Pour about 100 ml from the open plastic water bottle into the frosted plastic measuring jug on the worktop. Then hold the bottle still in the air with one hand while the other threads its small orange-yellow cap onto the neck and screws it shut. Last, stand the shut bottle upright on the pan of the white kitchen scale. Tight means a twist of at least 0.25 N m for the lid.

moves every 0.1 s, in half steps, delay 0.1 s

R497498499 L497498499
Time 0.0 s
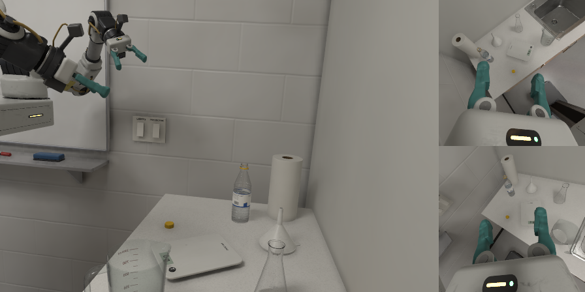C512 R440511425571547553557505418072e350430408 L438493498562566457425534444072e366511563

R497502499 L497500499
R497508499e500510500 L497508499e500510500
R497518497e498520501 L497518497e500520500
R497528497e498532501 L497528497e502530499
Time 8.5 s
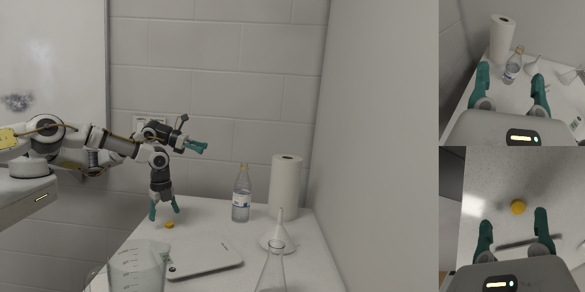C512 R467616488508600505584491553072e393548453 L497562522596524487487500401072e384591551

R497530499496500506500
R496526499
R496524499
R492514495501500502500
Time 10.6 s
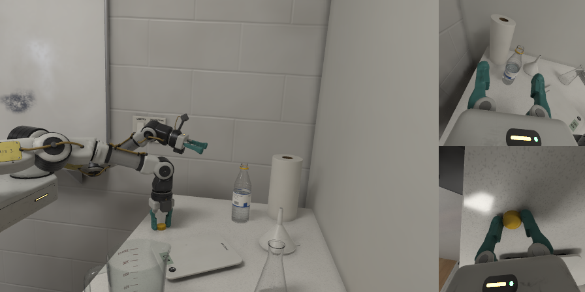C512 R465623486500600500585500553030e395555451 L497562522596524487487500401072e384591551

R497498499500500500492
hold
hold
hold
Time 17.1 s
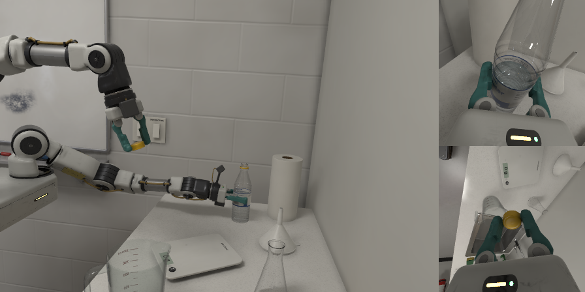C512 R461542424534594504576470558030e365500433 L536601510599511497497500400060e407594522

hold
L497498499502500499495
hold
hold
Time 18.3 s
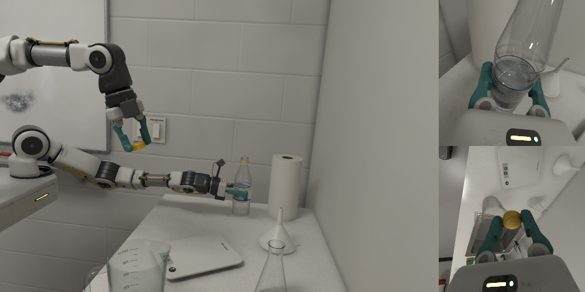C512 R461542424533594504576470558030e365500433 L536594509599510496496502400059e407593525

L464472419519514493500
L460486408523516492500
L461490404524518491500
L457492401524518489500
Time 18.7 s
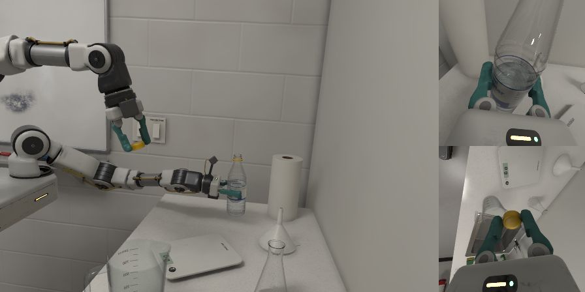C512 R461542424533594504576470558030e365500433 L529589492599507488487516402059e405595526

L457492401524518489500
L458492402524518491500
L458492402524518491500
L459494404524518491500
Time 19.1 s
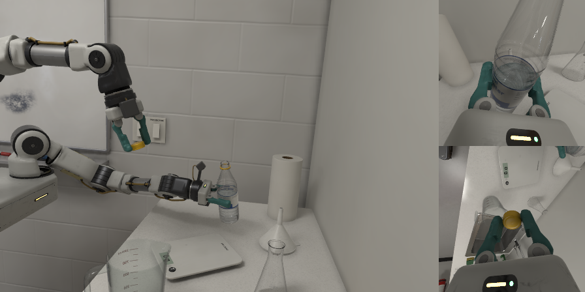C512 R461542424534594504576470558030e365500433 L519588470597503475476536410059e403597525

L457494401524518491500
L456492403524518491500
L456492403523518492500
L457492405523518492500
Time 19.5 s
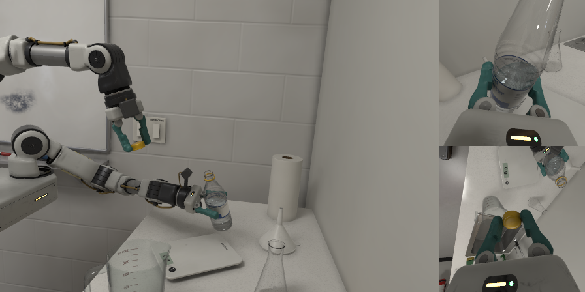C512 R461542424534594504576470558030e365500433 L511587450593502463468552421059e406596522

L457494405524516491500
L456494403524518491500
L457494405524518491500
L458492409523516492500
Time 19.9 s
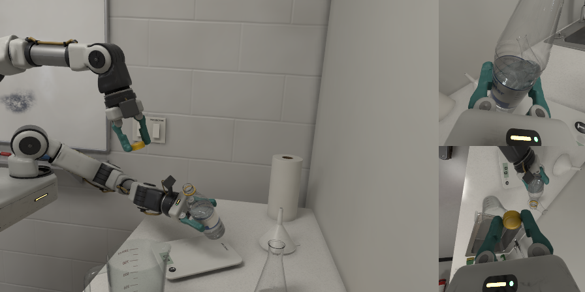C512 R461542424534594504576470558030e365500433 L503587432589504454463565434059e409592519

L460492414523516492500
L469494433517512494500e517482470
L477496453511508496500
L487496475506506498500
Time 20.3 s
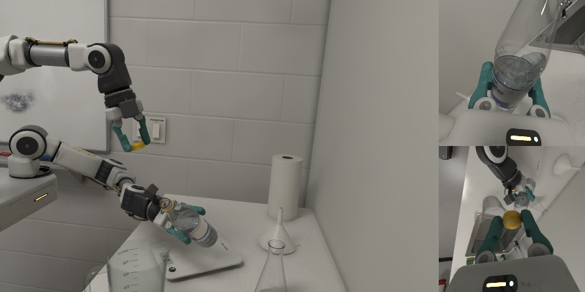C512 R461542423534594504576470558030e365501433 L496586415584507446461576448059e414587512

hold
hold
hold
hold
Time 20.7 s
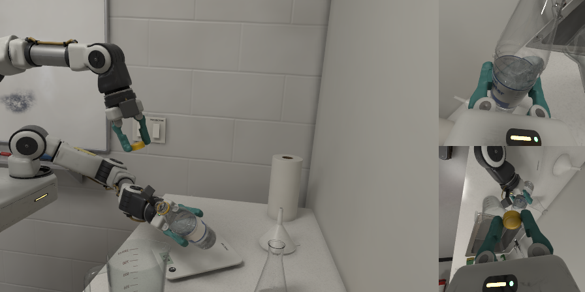C512 R461542424534594504576470558030e365501433 L496586414583507445460576449059e415586511

hold
L496496501501500497500
hold
hold
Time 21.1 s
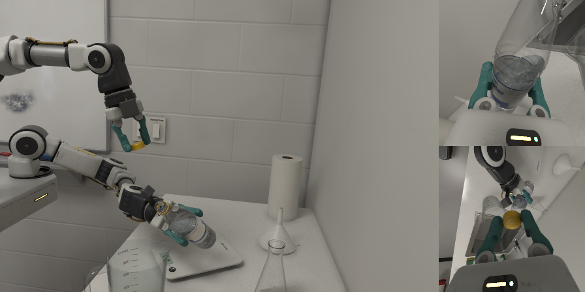C512 R461542423534594504576470558030e365501433 L496586414583506445461577449059e415586512

L498498501
hold
hold
L496496499510498492500
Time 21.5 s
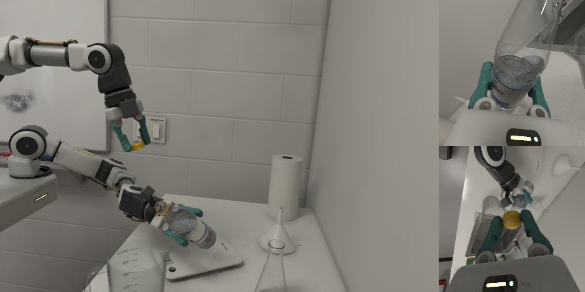C512 R461542423534594504576470558030e365501433 L496586414583506445461577449059e415587512

L495496498520498484500
L495496498525500480500
L495496498525502480500
L495496498525500482500
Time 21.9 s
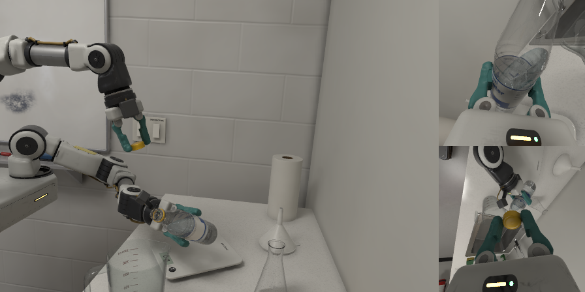C512 R461542423534594504576470558030e365501433 L495586414584504446471588462059e416584512

L497496497525500482500
L497488499525500480500
L498480501525500480500
L498472501525500480500
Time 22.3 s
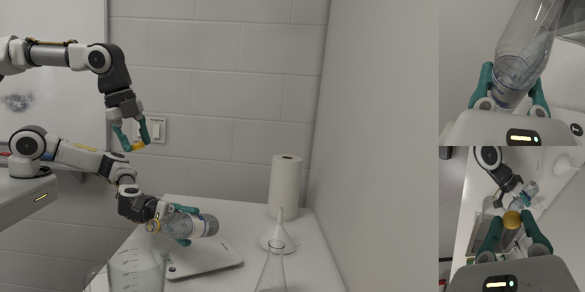C512 R461542423534594504576470558030e365501433 L495584414585503447484596479059e417579512

L499468503523500481500
L498472501520500484500
L498476501516500490500
L497482499510500492500
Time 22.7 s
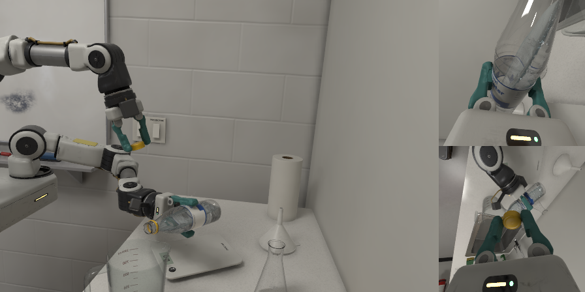C512 R461542423534594504576470558030e365501433 L495579414585501447495600493059e419572513

L498484501510500492500
L498484501510500492500
L498484501508500493500
L496488499505500496500
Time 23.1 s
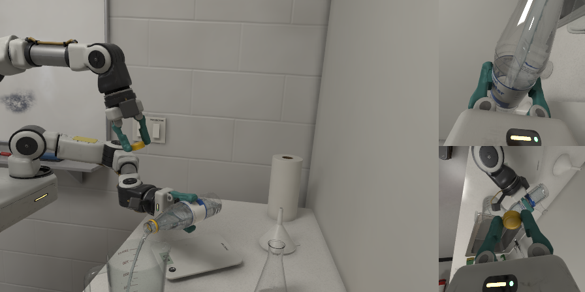C512 R461542423534594504576470558030e365501433 L495577414585500447500600500059e419569513

hold
hold
hold
hold
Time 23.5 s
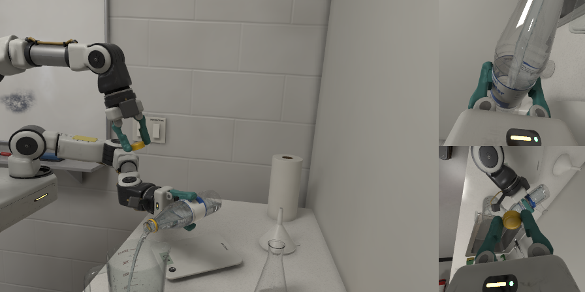C512 R461542423534594504576470558030e365501433 L495576414585500447500600501059e419569513

hold
hold
hold
hold
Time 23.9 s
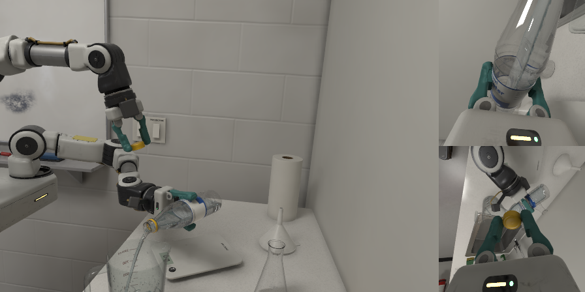C512 R461542423534594504576470558030e365501433 L495576414585500447500600501059e419569513

hold
hold
hold
hold
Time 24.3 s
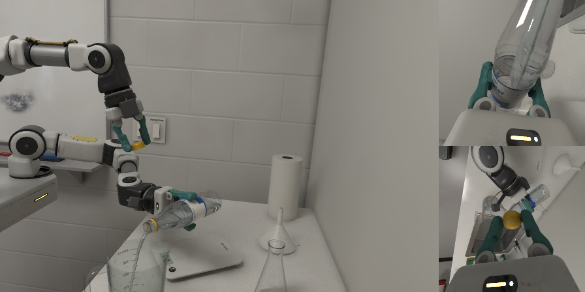C512 R461542423534594504576470558030e365501433 L495576414585500447500600501059e419569513

hold
hold
hold
hold
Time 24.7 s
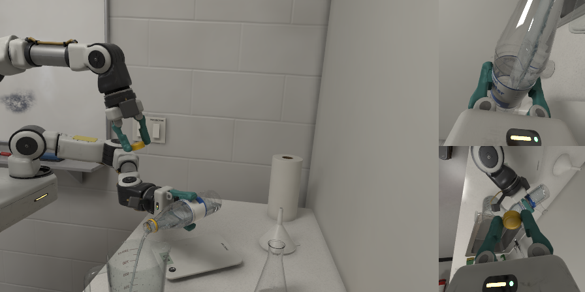C512 R461542423534594504576470558030e365501433 L495576414585500447500600501059e419569513

hold
hold
hold
hold
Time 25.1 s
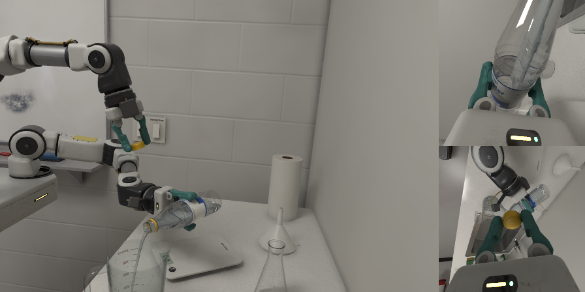C512 R461542423534594504576470558030e365501433 L495576414585500447500600501059e419569513

hold
L498500501
L498510501491500505500
L498522501481500513500
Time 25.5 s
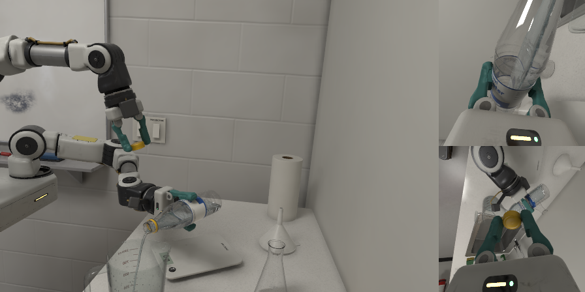C512 R461542423534594504576470558030e365501433 L495576414585500447500600500059e419569513

L497528499476500517500
L497532499475500520500e491548493
L495530498471500521500e489548493
L495526498470500524500e489542493
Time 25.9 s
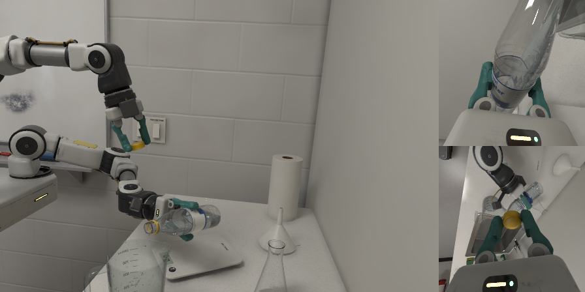C512 R461542423534594504576470558030e365501433 L495583414585502447486598483059e418576512

L496514499471500521500e492528496
L498504501471500521500e493520498
L499498504471500521500
L501496504473500520500
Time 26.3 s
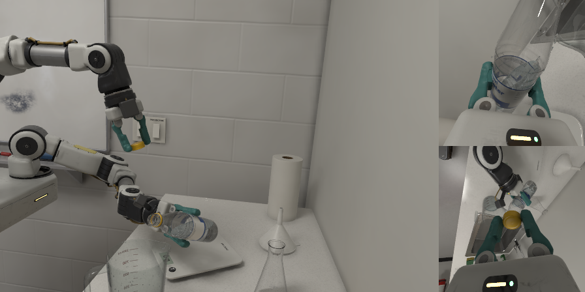C512 R461542423534594504576470558030e365501433 L495586414584505446471588462059e416583512

L502498506473500520500
L502498506472500523500
L501498508472500523500
L502498510473500520500
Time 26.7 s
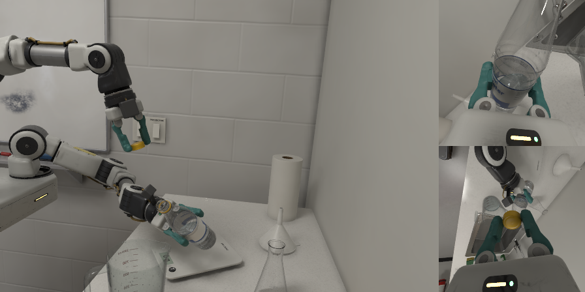C512 R461542423534594504576470558030e365501433 L496586415583508445456570444059e414587512

L502498510473500520500
L500498511473500520500
L491498512471500521500
L479498512471500521500
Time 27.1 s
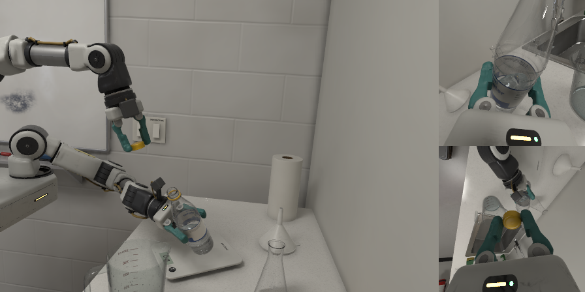C512 R461542423534594504576470558030e365501433 L496587418581509443446550432059e412590513

R499496504498496505500 L465498515471500521500e485514524
R505494507496492512500 L452498515473502520500e484508533
R510494511495488521500 L437500519473500520500e478516538
R512496515496486529500 L424500519472500523500
